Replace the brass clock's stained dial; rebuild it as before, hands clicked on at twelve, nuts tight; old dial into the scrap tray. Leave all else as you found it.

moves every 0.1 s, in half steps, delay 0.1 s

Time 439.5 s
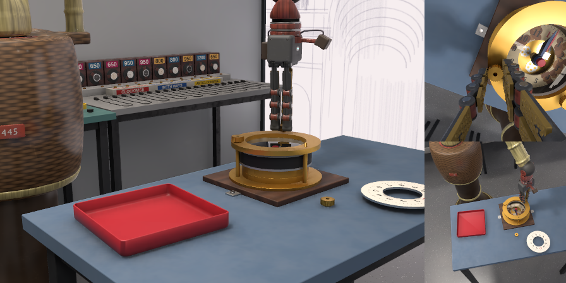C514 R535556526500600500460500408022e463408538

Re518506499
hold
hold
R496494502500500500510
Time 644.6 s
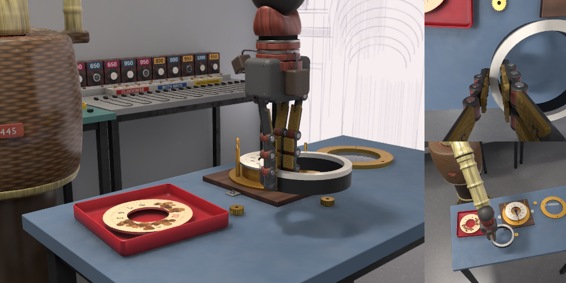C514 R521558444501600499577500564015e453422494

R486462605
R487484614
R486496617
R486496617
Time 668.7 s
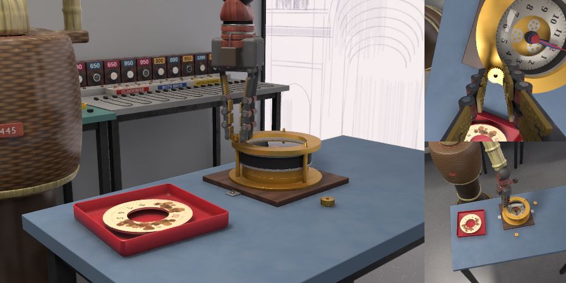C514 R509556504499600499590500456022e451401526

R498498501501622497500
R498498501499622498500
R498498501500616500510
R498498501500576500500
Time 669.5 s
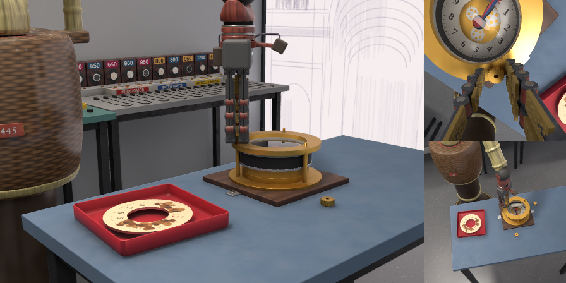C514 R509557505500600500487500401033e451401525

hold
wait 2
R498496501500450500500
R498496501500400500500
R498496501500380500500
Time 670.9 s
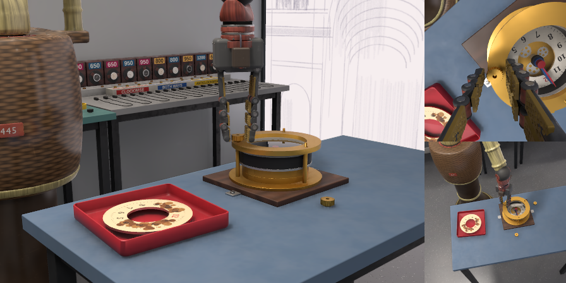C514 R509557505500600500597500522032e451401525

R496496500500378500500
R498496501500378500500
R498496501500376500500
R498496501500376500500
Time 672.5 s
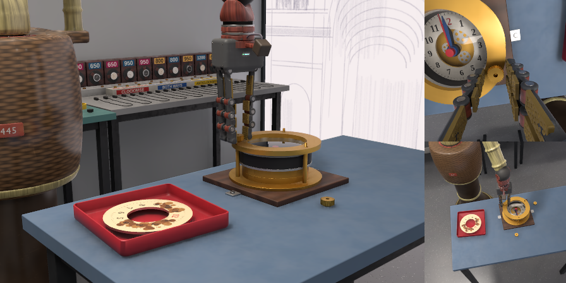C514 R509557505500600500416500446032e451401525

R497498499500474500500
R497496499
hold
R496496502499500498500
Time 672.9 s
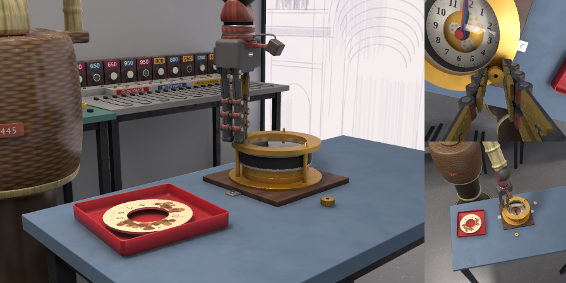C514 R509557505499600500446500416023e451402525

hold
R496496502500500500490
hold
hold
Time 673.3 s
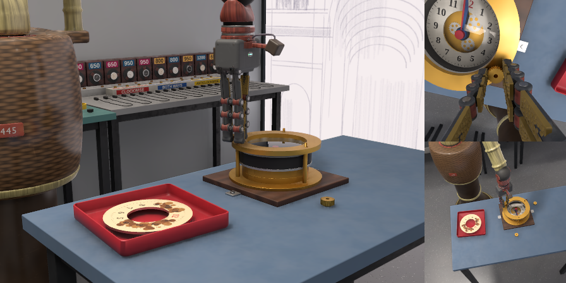C514 R509557505500600500446500416022e451401525

hold
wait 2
R494494501
hold
hold
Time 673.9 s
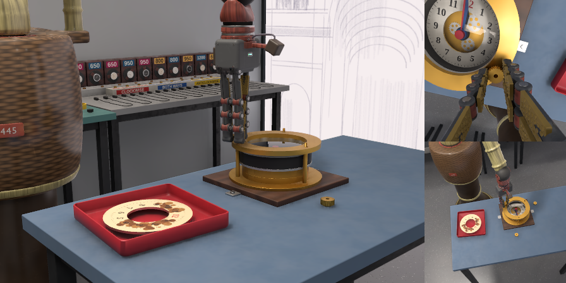C514 R509557505500600500446500416022e451401525

R494494501500550500500
R494494501500600500500
R494494501500622500500
R494494501500622500500
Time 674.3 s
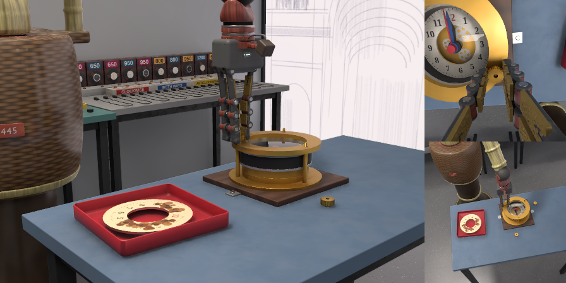C514 R509557505500600500415500448022e450401525

R494494501500624500500
R495496503500624500500
R495496503500624500500
R495496503500624500500
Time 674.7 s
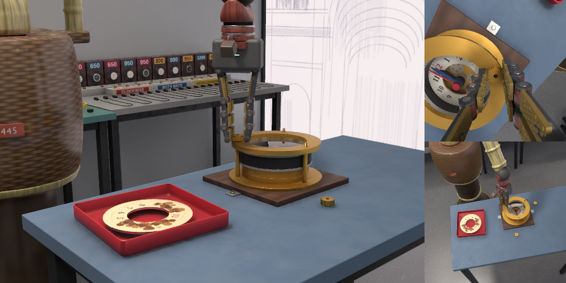C514 R509557504500600500406500534022e450401525

R495496503500624500500
R493496504500624500500
R493496504500624500500
R495496503500624500500
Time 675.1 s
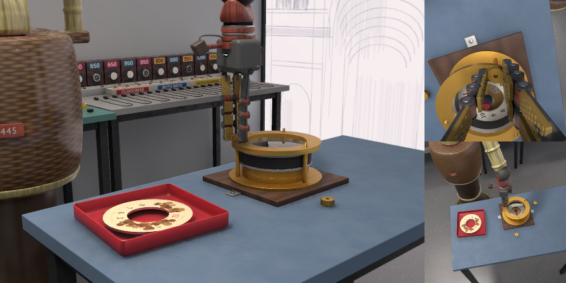C514 R509557504500600500467500595022e451401525

R495496503500624500500
R496496505500624500500
R496496505500624500500
R496496505499624498500
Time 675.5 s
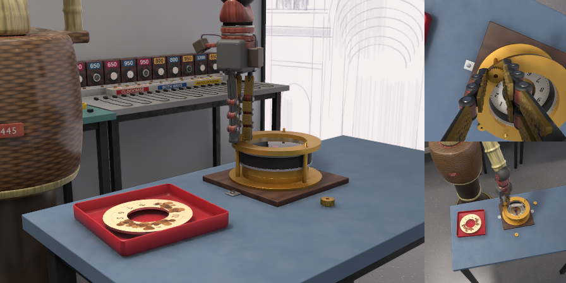C514 R509557504500600500554500584022e451401525

R496496505499624498500
R496496505500624500500
R497496504502624499500
R497496504502624499500
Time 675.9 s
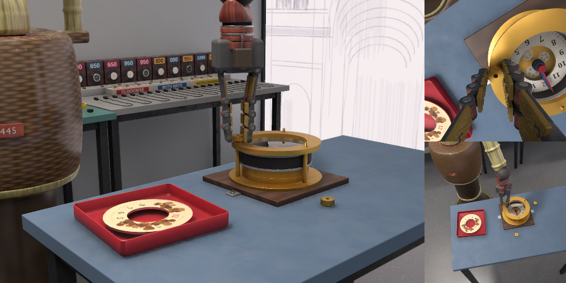C514 R509557504500600499599500511022e450401526

R497496504502624499500
R496496502502624499500
R496496502502624499500
R496496502499624498500
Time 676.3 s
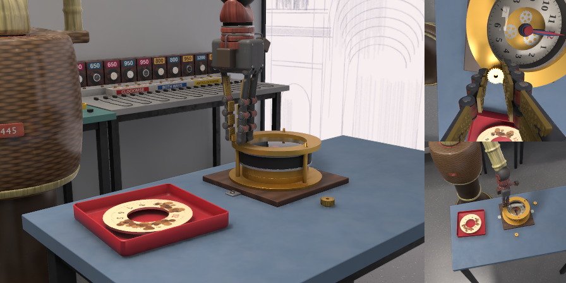C514 R509557504500600500570500429022e451401525

R496496502500622500500
R496496502500614500510
R496496502500574500500
R496496502500532500500
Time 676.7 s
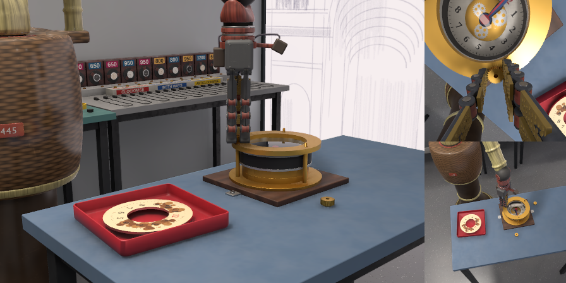C514 R509557505499600500494500400022e451402525

hold
hold
hold
hold
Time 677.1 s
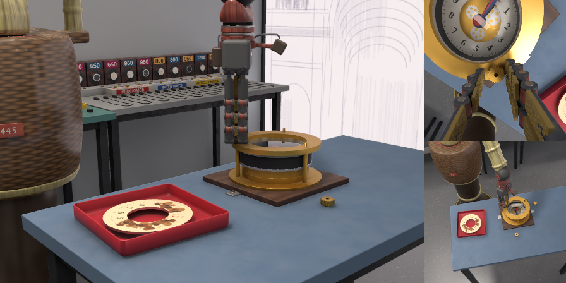C514 R509557505499600500487500401032e451402525

hold
Re511500494
hold
hold
hold
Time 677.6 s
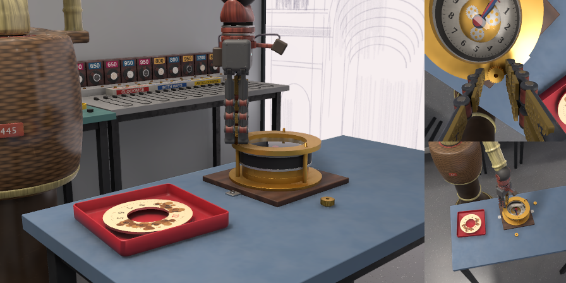C514 R509557505499600500487500401032e451401525

R497496499499450498500
R497496499499400498500
R496496502500380500500
R496496502500378500500
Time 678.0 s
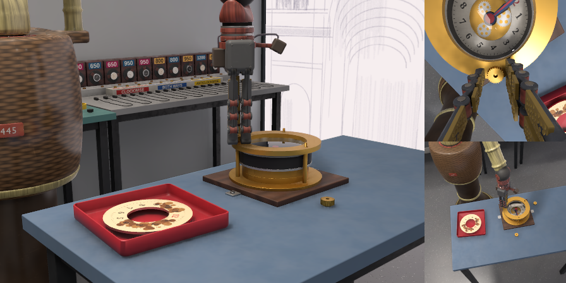C514 R509557504500600499522499403032e451401525

R498496501500376500500
R498496501500376500500
R496496502500378500500
R496496502500378500500
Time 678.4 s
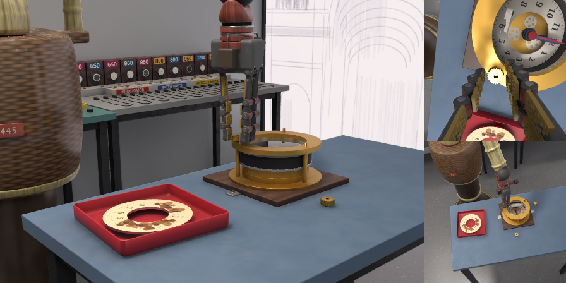C514 R509557505500600500585500447032e451401525

R496496500500378500500
R497496499500378500500
R498496501500376500500
R498496501500376500500
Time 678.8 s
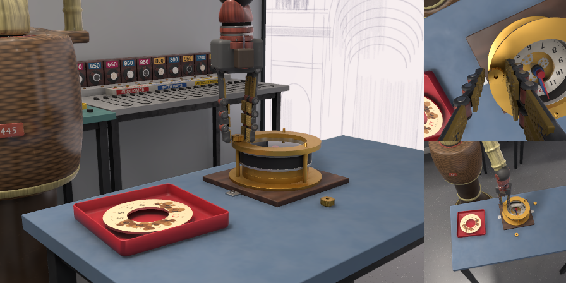C514 R509557505500600500594500533032e451401525

R496496502500378500500
R496496502500378500500
R498496501499376498500
R498496501499376498500
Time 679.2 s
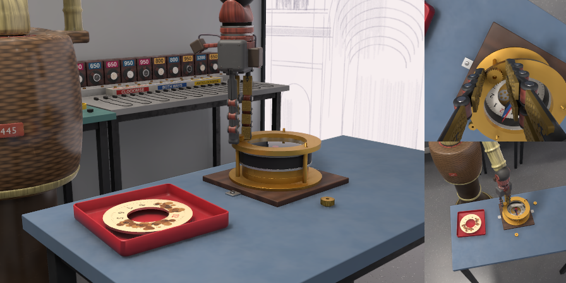C514 R509557505500600501522500598032e451401525

R496496500500378500500
R496496500500378500500
R498496501500378500500
R498496501499378498500
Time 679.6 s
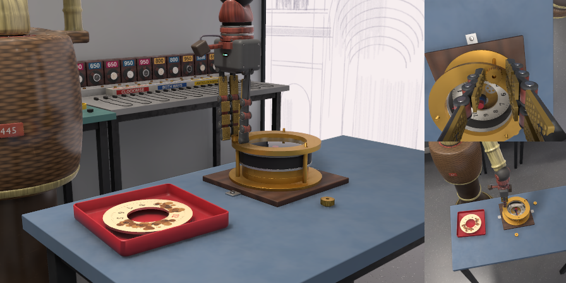C514 R509557505500600501437499578032e451401525

R498496501499376498500
R496496502500376500500
R496496502498378501500
R498498501500378500482
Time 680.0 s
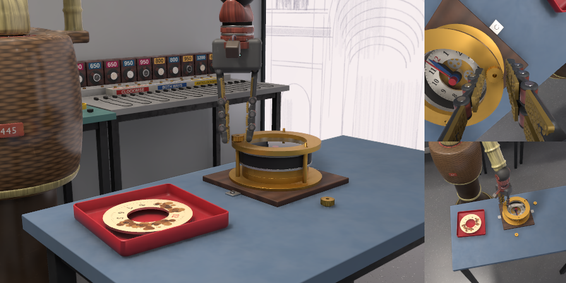C514 R509557505500600501400500499032e451401525

R496498502500378500500
R496496500499386498500
R496496500499426498500
R498496501500472500500
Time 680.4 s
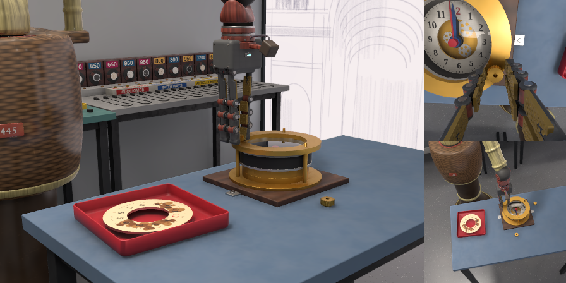C514 R509557505500600500436500423027e451401525

R498496501
hold
hold
hold
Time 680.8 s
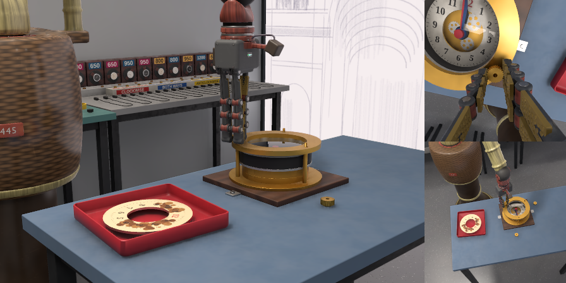C514 R509557505499600500447500415022e451401525

hold
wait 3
R498496501500550500500
R498496501500600500500
R498496501500620500500
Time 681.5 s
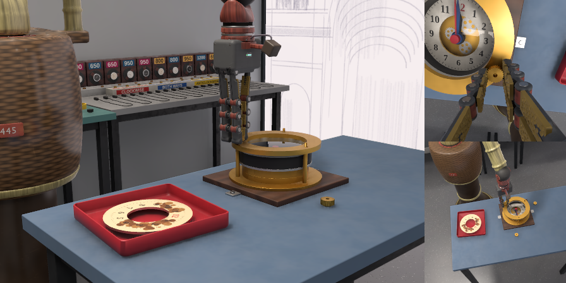C514 R509557505499600500436499423022e451401525

R498496501500622500500
R497496499500622500500
R497496499500622500500
R497496499500622500500
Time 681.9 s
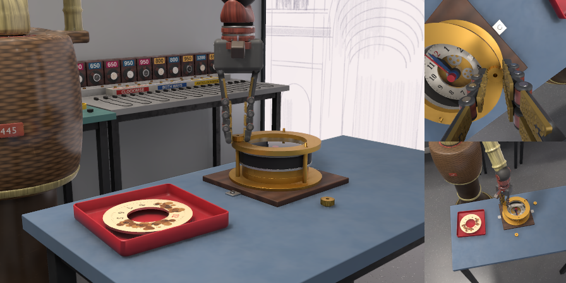C514 R509557505499600500400499501022e451402525

R496496500500622500500
R496496500500622500500
R496496500500622500500
R494496501500624500500
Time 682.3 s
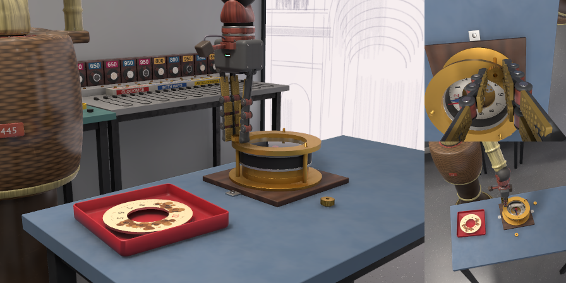C514 R509557505500600501448499585022e451401525

R494496501500624500500
R494496501500622500500
R495496503500622500500
R495496503500622500500
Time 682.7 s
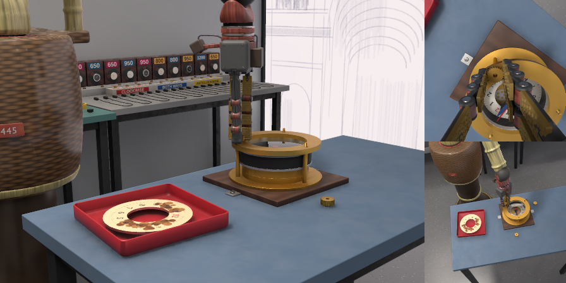C514 R509557504500600500534500594022e451401525

R495496503500622500500
R495496503500622500500
R496496505500622500500
R496496505500622500500
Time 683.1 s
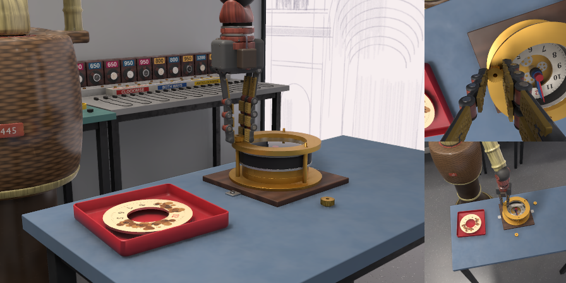C514 R509557504500600500595500532022e451401525

R496496505500622500500
R497496504500622500500
R497496504500624500500
R497496504500624500500
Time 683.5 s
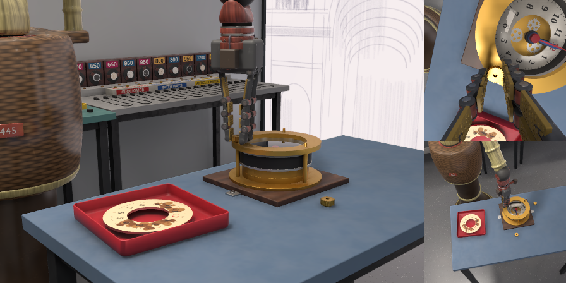C514 R509557504500600499584500446022e451401525

R497496504500622500500
R499496503500622500500
R499496503500614500510
R499496503500574500500
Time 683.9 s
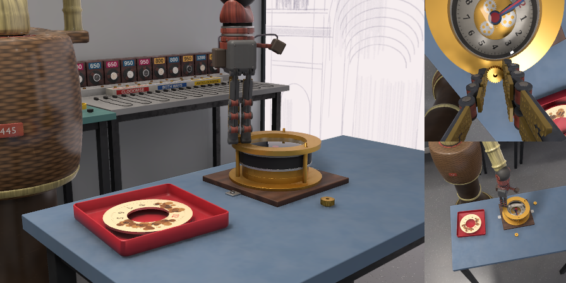C514 R509557504499600500511500401022e451402525

R499496503500530500500
hold
hold
R496496500500500500500
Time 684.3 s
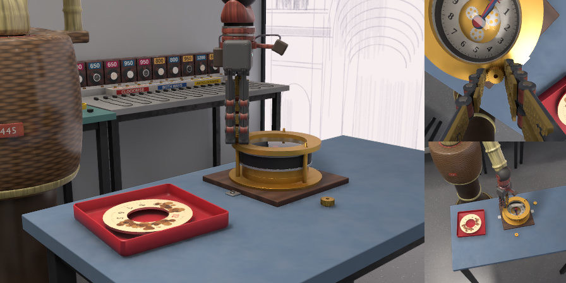C514 R509557505499600500488500401032e451402525

R496496500
hold
hold
R496498502499452498500
